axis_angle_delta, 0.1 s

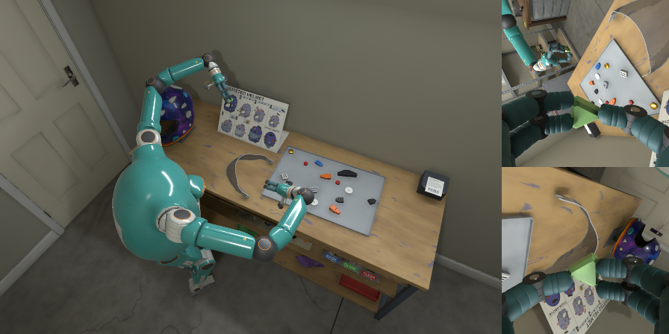R 475 -133 1004, -28 80 -53, -68 22 70, 21, tips 0 -21 129, 12 17 131, -12 17 131. L 475 300 1202, 6 -83 -56, 27 55 -79, 21, tips 0 20 130, 12 -18 131, -12 -18 131. Base. Camera 83 -860 2211, 24 57 -79, 90 -44 -5

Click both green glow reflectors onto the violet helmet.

right position: 0.1 -0.1 0.0; rotation: 0.53 -0.09 -0.85 0.1; gripper: 0.6; thumb: 0.0 1.4 -0.9; index: 0.0 -1.3 -0.8; middle: 0.0 -1.0 -0.4
left position: 0.1 -0.1 0.0; rotation: 0.76 0.58 -0.29 0.1; gripper: 0.6; thumb: 0.0 -1.4 -0.8; index: 0.0 1.1 -0.6; middle: 0.0 1.1 -0.5
base: -2.3 2.9 2.1
